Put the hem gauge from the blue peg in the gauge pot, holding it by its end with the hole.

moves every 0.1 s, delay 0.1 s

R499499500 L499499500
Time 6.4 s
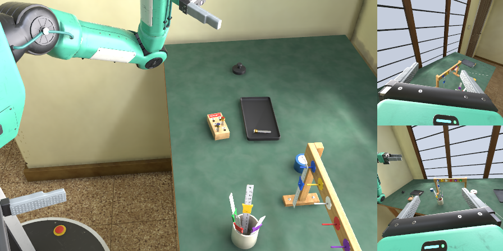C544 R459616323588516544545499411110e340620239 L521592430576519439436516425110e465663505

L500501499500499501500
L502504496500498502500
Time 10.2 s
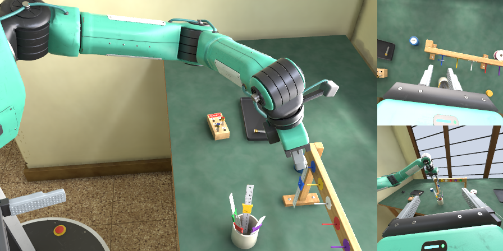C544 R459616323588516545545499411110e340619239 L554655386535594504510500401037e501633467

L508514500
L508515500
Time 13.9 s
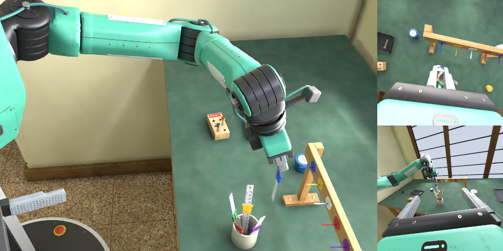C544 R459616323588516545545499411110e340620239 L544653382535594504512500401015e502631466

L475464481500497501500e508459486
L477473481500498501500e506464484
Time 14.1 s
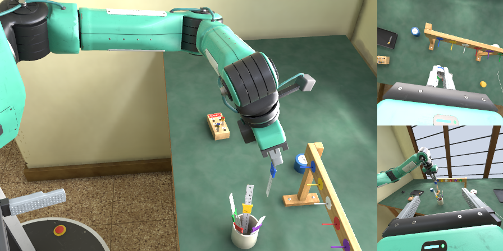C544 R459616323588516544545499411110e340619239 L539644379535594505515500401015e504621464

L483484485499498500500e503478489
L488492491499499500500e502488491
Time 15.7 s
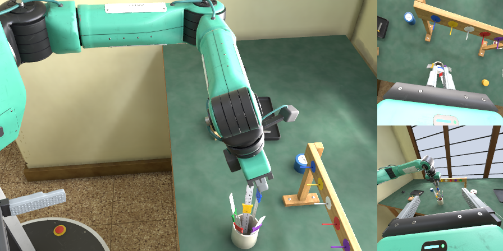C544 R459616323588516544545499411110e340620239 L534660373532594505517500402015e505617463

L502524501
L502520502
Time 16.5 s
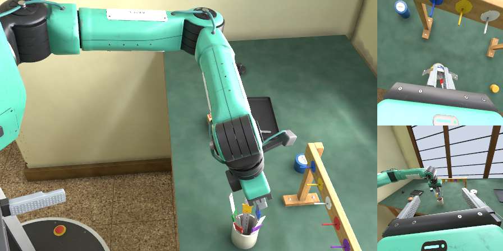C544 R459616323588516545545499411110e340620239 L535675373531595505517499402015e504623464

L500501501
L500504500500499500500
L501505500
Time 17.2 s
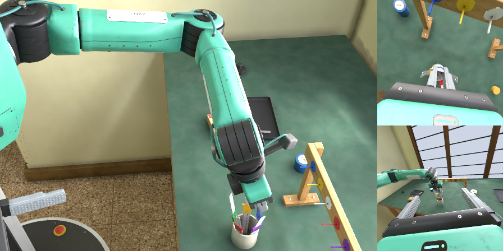C544 R459616323588516544545499411110e340620239 L536677373531595505518499402015e504624463

hold
hold
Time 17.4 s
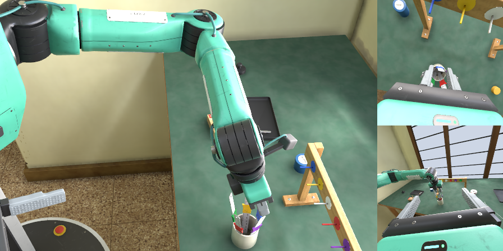C544 R459616323588516545545499411110e340620239 L536677373531595505518499402034e504624463

L499498500
L499494500
L498488500
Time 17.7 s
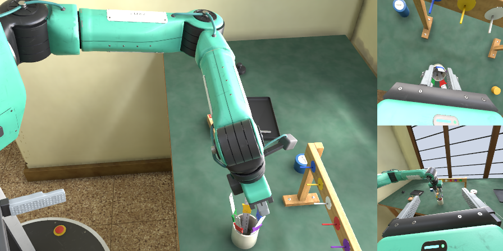C544 R459616323588516545545499411110e340620239 L536677373531595505518499402034e504624463

L497479500
L496470500500500500510
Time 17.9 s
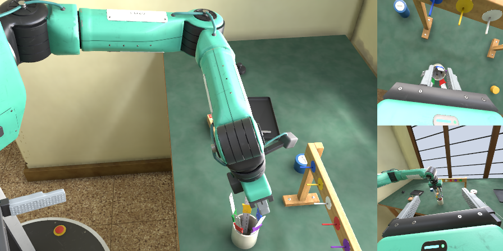C544 R459616323588516545545499411110e340620239 L536675373531595505518499402034e504623463

L493463500e502484499
L489461499500500500530e502483498
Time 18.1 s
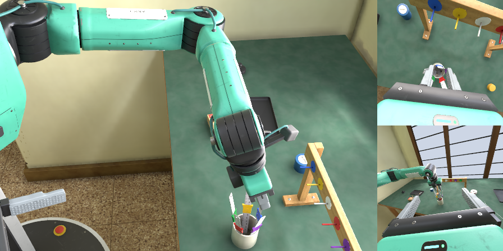C544 R459616323588516545545499411110e340620239 L535669373531595505518499402034e504621463

L486462498e502483497
L486468498500500500536e502486494
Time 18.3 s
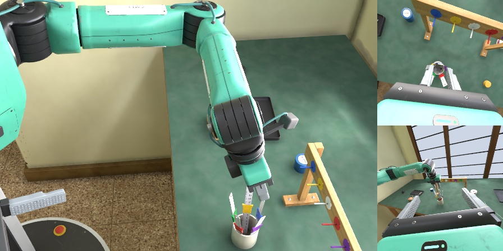C544 R459616323588516545545499411110e340620239 L533661373531595505518499402034e505617463

L489478499e501493497
L492487500
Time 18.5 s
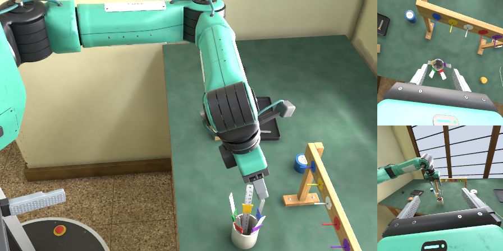C544 R459616323588516545545499411110e340620239 L530654372532595505518499402070e505614463

L495494501
hold
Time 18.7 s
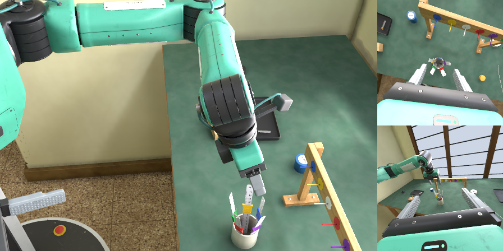C544 R459616323588516545545499411110e340620239 L529651372531595505518499402070e505613462

hold
L500499500
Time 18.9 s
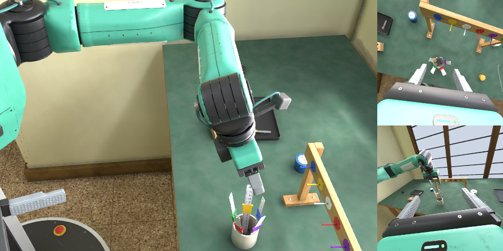C544 R459616323588516545545499411110e340620239 L528651372531595505518499402070e505613462

hold
hold
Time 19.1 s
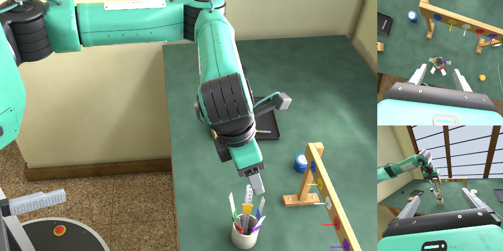C544 R459616323588516545545499411110e340620239 L528651372531595505518499402070e505613462

hold
hold
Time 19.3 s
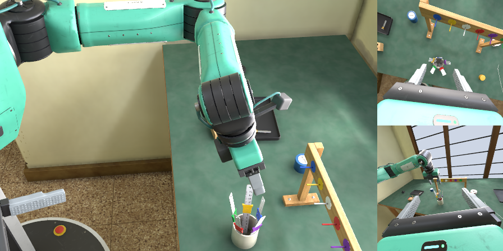C544 R459616323588516545545499411110e340620239 L528651372531595505518499402070e505613462

hold
hold
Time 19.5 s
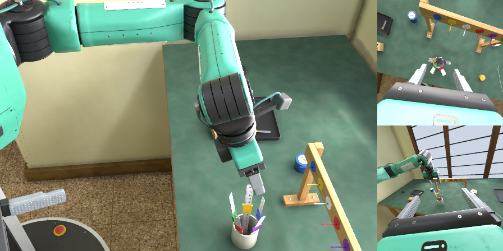C544 R459616323588516545545499411110e340620239 L528651372531595505518499402070e505613462

done
